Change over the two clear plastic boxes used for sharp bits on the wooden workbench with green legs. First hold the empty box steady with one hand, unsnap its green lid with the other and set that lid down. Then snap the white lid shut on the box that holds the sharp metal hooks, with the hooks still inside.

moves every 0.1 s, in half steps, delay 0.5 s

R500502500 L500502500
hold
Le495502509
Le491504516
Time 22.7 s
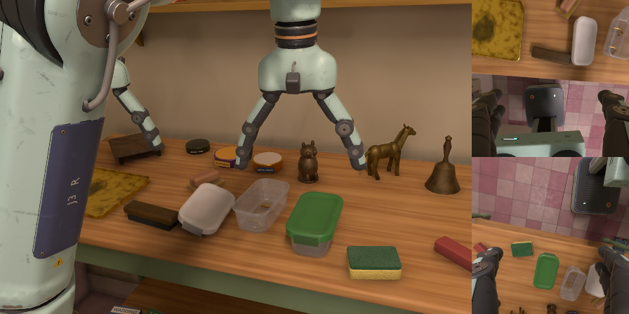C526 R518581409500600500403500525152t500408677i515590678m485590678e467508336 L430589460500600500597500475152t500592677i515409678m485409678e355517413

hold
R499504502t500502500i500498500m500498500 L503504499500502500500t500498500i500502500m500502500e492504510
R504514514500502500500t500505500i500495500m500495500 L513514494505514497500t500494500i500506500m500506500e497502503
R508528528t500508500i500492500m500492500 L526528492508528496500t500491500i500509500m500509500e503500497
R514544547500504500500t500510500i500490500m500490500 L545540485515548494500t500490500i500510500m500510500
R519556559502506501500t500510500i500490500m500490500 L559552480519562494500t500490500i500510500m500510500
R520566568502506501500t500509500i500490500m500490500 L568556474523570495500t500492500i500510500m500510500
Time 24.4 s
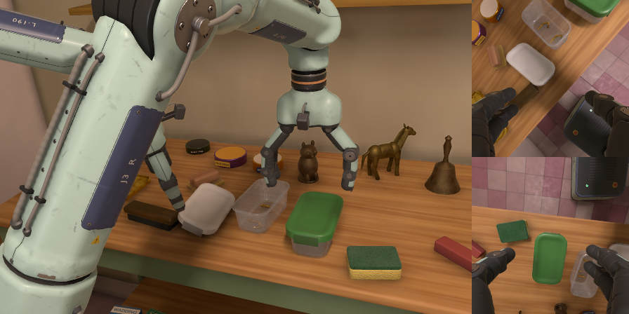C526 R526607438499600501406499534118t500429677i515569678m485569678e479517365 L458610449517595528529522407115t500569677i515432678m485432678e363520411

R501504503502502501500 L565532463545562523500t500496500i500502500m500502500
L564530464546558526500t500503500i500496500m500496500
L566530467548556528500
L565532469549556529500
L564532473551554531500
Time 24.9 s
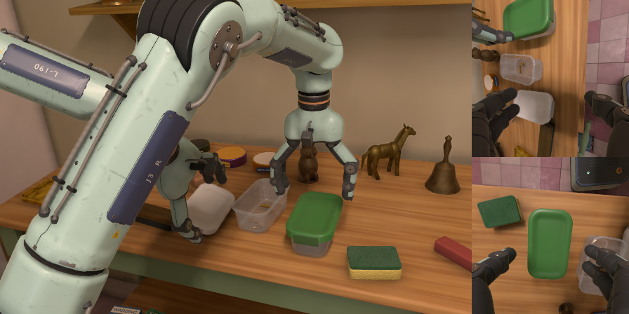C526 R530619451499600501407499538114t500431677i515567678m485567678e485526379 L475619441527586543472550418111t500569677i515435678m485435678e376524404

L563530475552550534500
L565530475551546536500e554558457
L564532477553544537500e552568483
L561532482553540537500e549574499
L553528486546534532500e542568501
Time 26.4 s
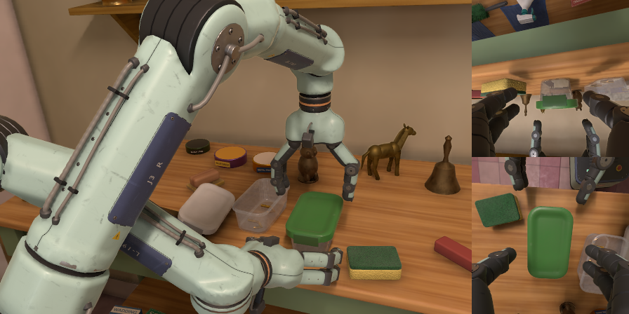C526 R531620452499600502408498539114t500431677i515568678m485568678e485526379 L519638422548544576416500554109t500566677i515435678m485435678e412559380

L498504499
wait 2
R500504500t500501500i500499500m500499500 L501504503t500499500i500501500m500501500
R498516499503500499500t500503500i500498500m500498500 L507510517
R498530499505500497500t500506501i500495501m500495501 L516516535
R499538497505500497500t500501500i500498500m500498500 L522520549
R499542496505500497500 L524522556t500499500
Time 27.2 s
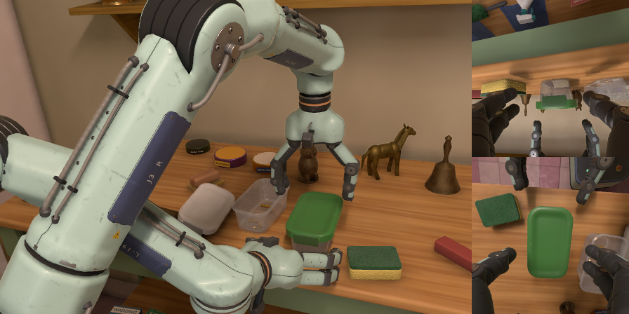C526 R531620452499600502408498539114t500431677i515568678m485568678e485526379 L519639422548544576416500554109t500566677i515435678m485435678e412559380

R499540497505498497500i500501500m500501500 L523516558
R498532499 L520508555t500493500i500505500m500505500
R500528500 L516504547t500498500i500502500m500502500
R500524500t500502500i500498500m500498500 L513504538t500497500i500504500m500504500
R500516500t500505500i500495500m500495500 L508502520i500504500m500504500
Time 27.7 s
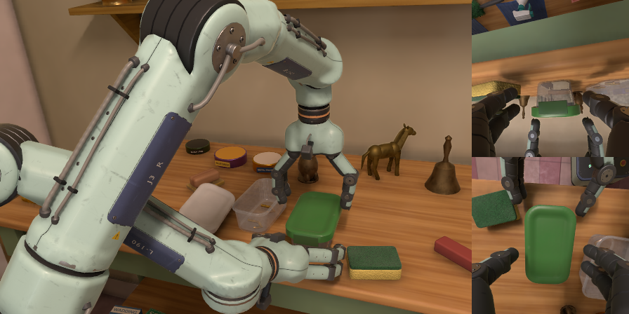C526 R530625452500600504408499539107t500435677i515565678m485565678e485526378 L522641428548544576415500553108t500566677i515436678m485436678e414563383

R497506501t500505500 L503500505t500498500
Ri500495500m500495500 Lt500498500i500504500m500504500
Rt500502500i500495500m500495500 Lt500497500i500504500m500504500
Ri500495500m500495500 Li500505500m500505500
Rt500502500i500495500m500495500 Lt500497500i500505500m500505500
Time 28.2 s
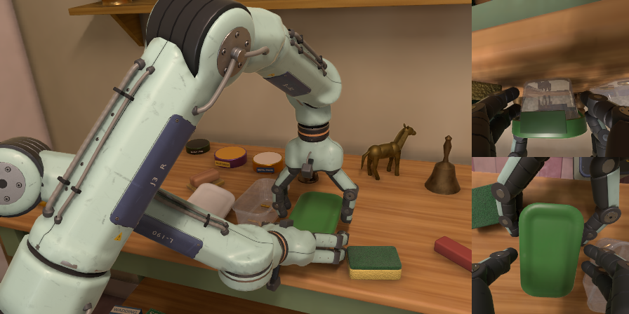C526 R531634452501600507407499538109t500434677i515565678m485565678e487527379 L527644443548544576415500553100t500562677i515439678m485439678e415571390

Rt500503500i500495500m500495500 Lt500497500i500505500m500505500
Rt500499500i500495500m500495500 Li500505500m500505500
Rt500508500i500494500m500494500 Lt500497500i500505500m500500499
Rt500519500i500487500m500488500 Lt500496500i500505500m500499500
Rt500527498i500482499m500482499 Lt500496500i500505500
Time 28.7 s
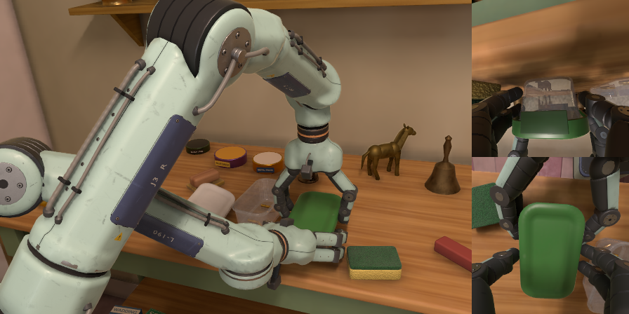C526 R530634452502600507407499538097t500438676i515558678m485558678e487527379 L527644443548544576416500554091t500558677i515445678m485445678e415571390

Ri500481499 Lt500496500i500505500
Rt500527497i500478498m500479498 Lt500495500i500505500
Lt500494499i500504499m500505499
Lt500485498i500511498m500512499
L500502500t500476496i500518497m500519498
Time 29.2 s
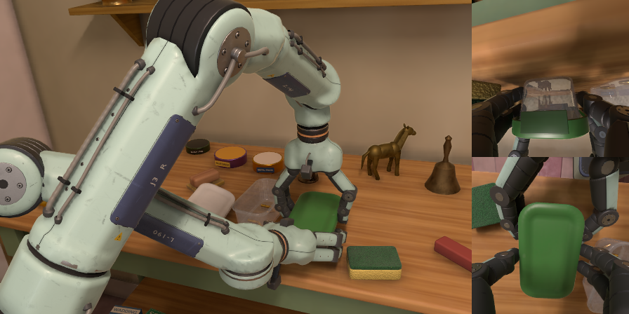C526 R530634452502600507407499538092t500440677i515555678m485555678e487527379 L527644443548544576416500554082t500554677i515452678m485447678e415571390

Lt500476496i500520497
Lt500474495i500522496m500518498
R498502499 Lt500474495i500524496m500515498
R498500499
R498496499 L500502500
R500492500 L500504500
R499486502
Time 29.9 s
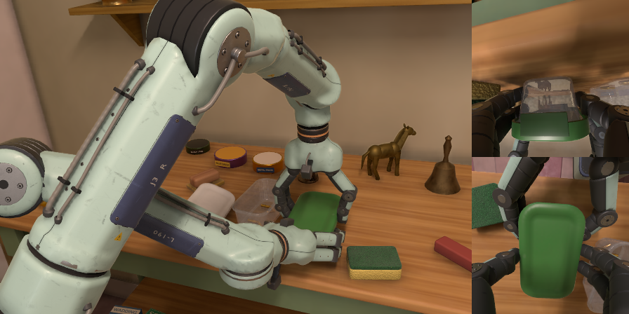C526 R530634452502600507408499538091t500441677i515555678m485555678e487527379 L527644443548544576416500554074t500550676i515454678m485452678e415572390

R499482502 L500504500500502500500
R498478499
R498476499
R500478500 L500502500
R500488500
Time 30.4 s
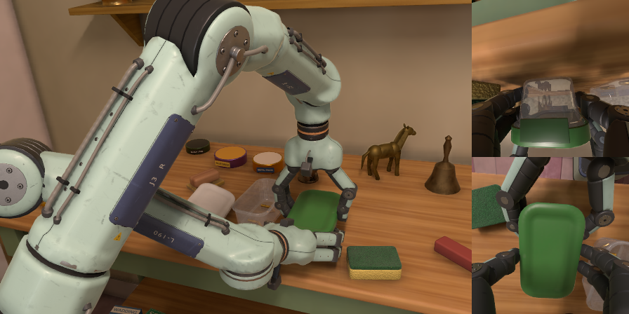C526 R530633451502600507408499538091t500441677i515555678m485555678e487527378 L527644443548544576415500553072t500549676i515455678m485454678e415572390

R500496500
hold
hold
hold
hold
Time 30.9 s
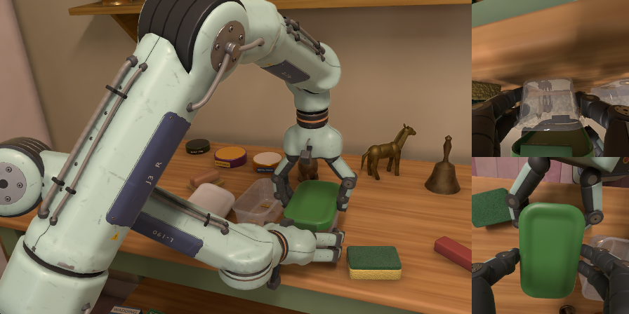C526 R530626452502600507407499538091t500441677i515555678m485555678e485525377 L527644443549544576416500554072t500549676i515455678m485454678e415571390

R500504500
hold
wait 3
Le498504512
Le498506520
Le498506520
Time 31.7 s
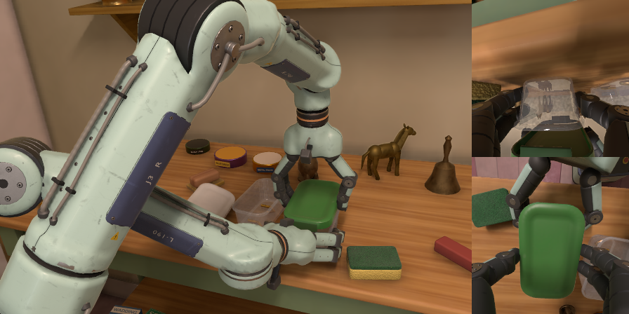C526 R530626452502600507407499538091t500441677i515555678m485555678e485525377 L527644443549544576416500554072t500549676i515455678m485454678e415571390

R503502503 Lt500482497i500517498m500510499
R516500508500502500500 Lt500495500i500505500m500503500e499504510
R537496516 L501500498t500501500i500499500m500499500
R558494528500504500500
R575494535500504500500 Li500499500m500499500
R580498539501506498500 L502502501t500501500m500499500
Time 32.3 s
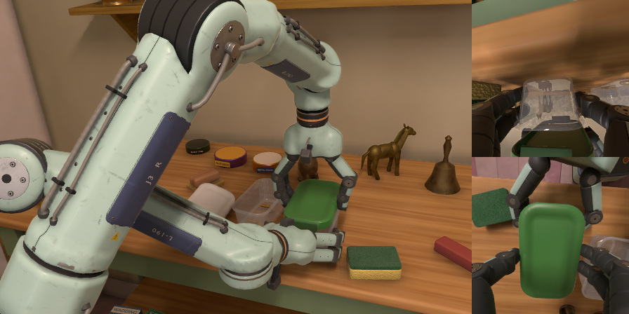C526 R530626452502600507407499538091t500441677i515555678m485555678e485525377 L527644443549544576416500554072t500549676i515455678m485454678e415572393

R578502538501506498500 Lt500503500i500497500m500497500
R567504533503504499500 Lt500507500i500491500m500492500
R557504525503504499500 Lt500510500i500489500m500490500
R551504523501504498500 Lt500510500i500488500m500489500
R549508525501504498500 L500500500t500510500i500489500m500489500
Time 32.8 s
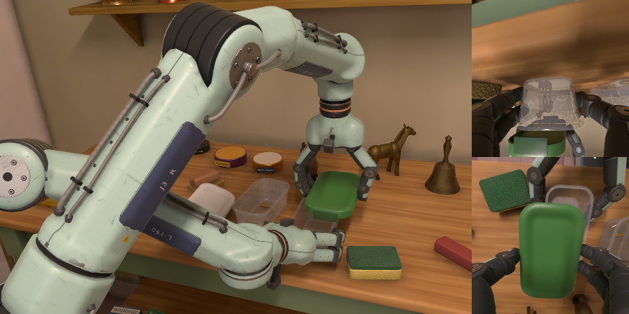C526 R542625457501600506408499540091t500441677i515555678m485555678e490533384 L527644442549544576416500554077t500552677i515453678m485452678e414573395

R543534523 L501488503505500497500t500508500i500491500m500490500
R537560516500502500500 L503472505511500493500t500505500
R522570509 L504450508519500487500e497488495
R509568505501502498500 L500434513524498485500e494488506
R499552502 L478438510521498486500e487472515
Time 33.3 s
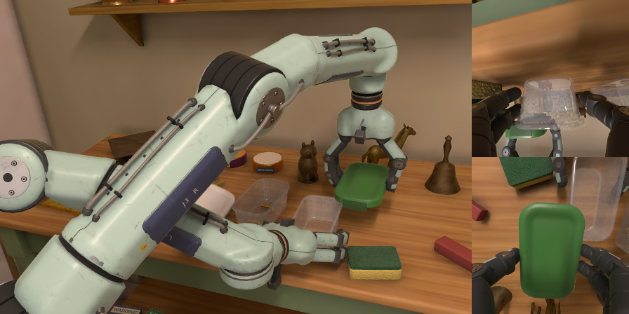C526 R559625465502600507410499544091t500441677i515555678m485555678e497550396 L528643442549544576416500554097t500561677i515442678m485442678e415573394

R500534500 L451452501518500489500e477448511
R500524500 L429476493511500493500e471430499
R500522500t500523498i500480498m500481498 L413494490e468426494
R500516500t500511500i500491500m500491500 L404500490499500502500
Rt500499500i500500501m500500501 L401500486497502503500
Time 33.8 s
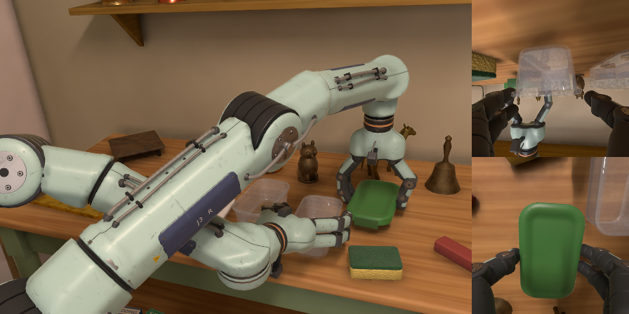C526 R567640469502600507411499546091t500441677i515555678m485555678e502567402 L528631445552528581416500554113t500569677i515433678m485433678e414571394

Ri500501500m500501500 L400498484494508506500
L399496479490512511500
Rt500499500i500501500m500501500 L400492478484516516500
Ri500502500m500502500 L399488473481520519500
Rt500495500i500506500m500506500 L397488472480524521500
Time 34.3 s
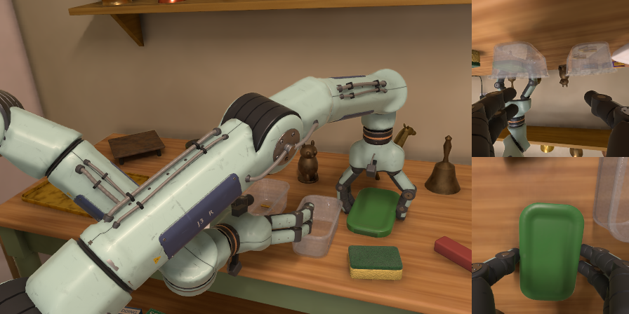C526 R567646469503600507411499546092t500441677i515556678m485555678e503567402 L507626442554522581417500555113t500569677i515433678m485433678e406553396

Rt500491500i500510500m500509500 L398488471479524520500
Rt500494500 L402488472479522518500
Ri500505500 L409488474481522519500
L423492479484520516500
L444496484487514513500
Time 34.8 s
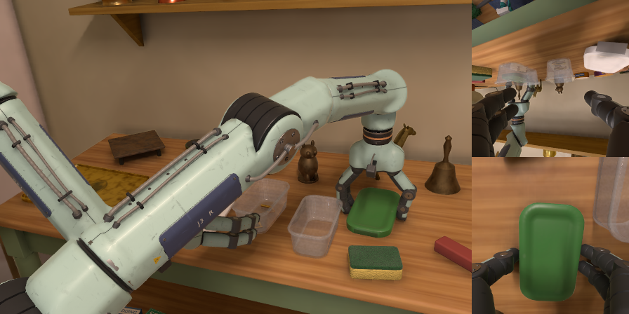C526 R567646469503600507411499546098t500438676i515558678m485558678e503567402 L481623436562537569427498568113t500569677i515433678m485433678e386531403

L468500489493508508500
L487502496
hold
hold
hold
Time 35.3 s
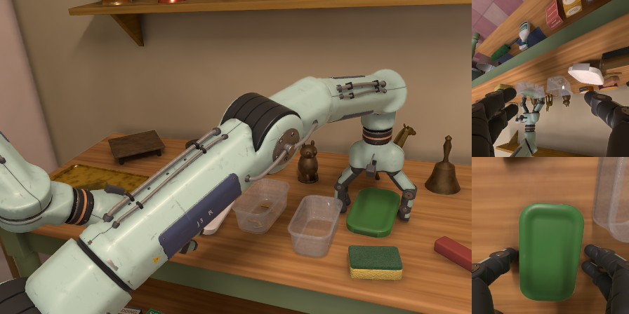C526 R567646469503600507411499546112t500432677i515567679m485566678e503567402 L459620429567555550441499580113t500569677i515433678m485433678e356516410

R500478500
R497454501
R493426502
R485414501m500501500
R458432505499498502500t500496500i500504500m500505500
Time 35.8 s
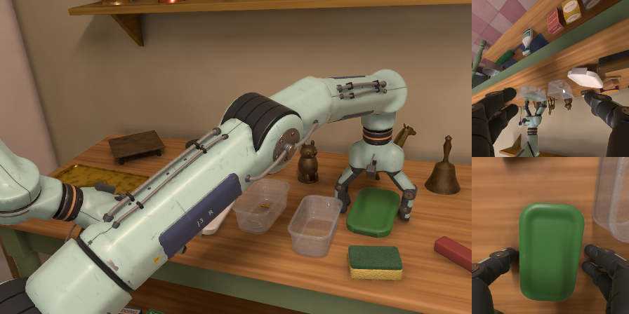C526 R567646469503600507411499546112t500432677i515567679m485566678e503567402 L455620428567558546444500583113t500569677i515433678m485433678e350514410

R431462511499496504500t500492500i500507500m500508500
R413482515497496503500t500491500i500509500m500509500
R401492520497496503500
R390498521
R389500518499496504500i500501499
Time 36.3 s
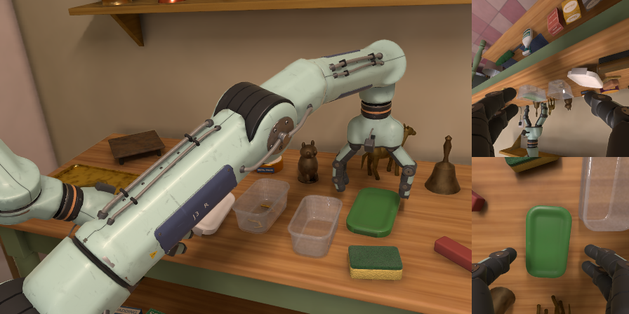C526 R566632469503600507411499546113t500432677i515567679m485566678e501563402 L455620428567559546444499583113t500569677i515433678m485433678e350514410

R389500518499496504500
R391502519497496503500
R390500521497496503500
R390500521499494504500
R390500521499494504500
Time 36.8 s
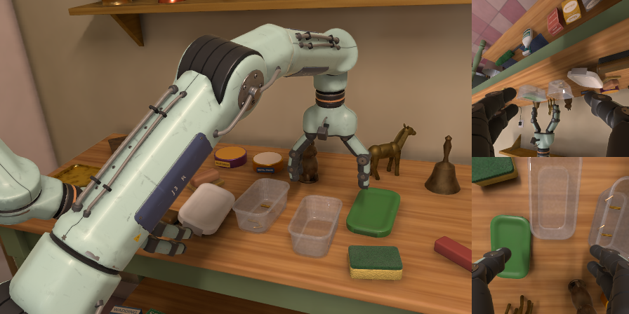C526 R539626474500600506410498543131t500422677i515576679m485576678e491545398 L455620428567559546444500583113t500569677i515433678m485433678e350514410

R391502519497496503500
R391500519497496503500
R390500521498496506500
R393500519498496506500
R397502519499496504500
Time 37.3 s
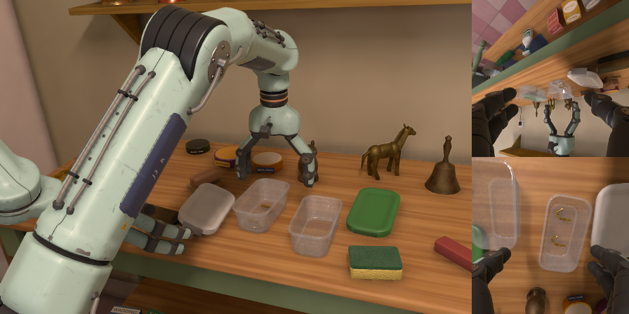C526 R513625479498600504408496539132t500422677i515576678m485576678e480534397 L455620428567559546444500583113t500569677i515433678m485433678e350514410

R413502515499496502500
R437500511499498502500
R464500507
hold
hold
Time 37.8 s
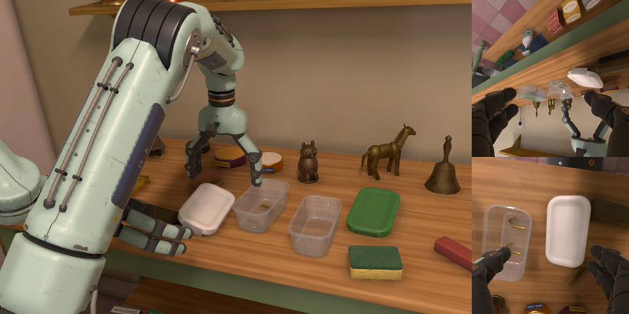C526 R480625485494600502407494536132t500422677i515576678m485576678e471530399 L455620428567559546443499583113t500569677i515433678m485433678e350514410

R501504498
hold
R500502500
R500510500
R499528497
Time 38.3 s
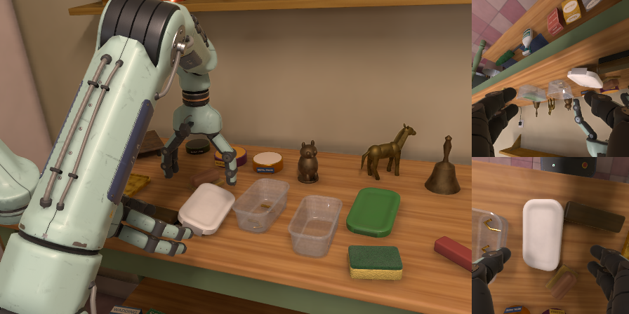C526 R469625487494600502406493535132t500422677i515576678m485576678e466529402 L455620428567558546444500583113t500569677i515433678m485433678e350514410

R499548497503500499500
R501560498
R501562498
R500554500
R500544500
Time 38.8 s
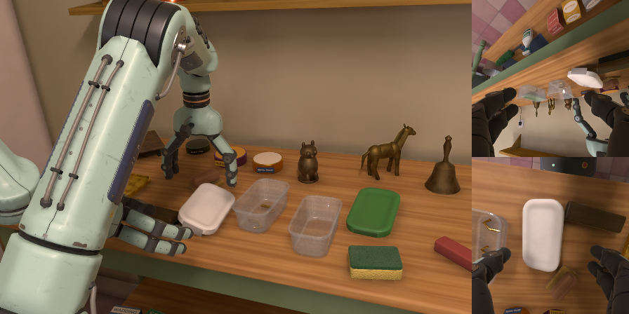C526 R469626487493600502406493535132t500422677i515576678m485576678e466529402 L455620428567558546444500583113t500569677i515433678m485433678e350514410

R500534500
R498522499501500503500t500503500i500498500m500498500
R498510499501498504500t500505501i500497501
R496500499502496507500t500502500i500498500m500500499
R496496499504494512500t500503500i500496500m500497500
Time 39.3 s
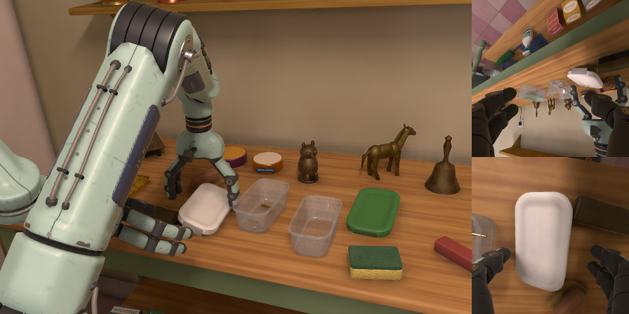C526 R469641487494600503406493535132t500422677i515576678m485576678e468533405 L455620428567559546444500583113t500569677i515433678m485433678e350514410

R495492496505492516500t500503500i500496500m500496500
R497492497506490519500t500503500i500496500m500495500
R497492497506488519500t500503500i500495500m500495500
R499494496504490518500i500495500m500495500
R501496496503492516500t500502500i500495500m500495500
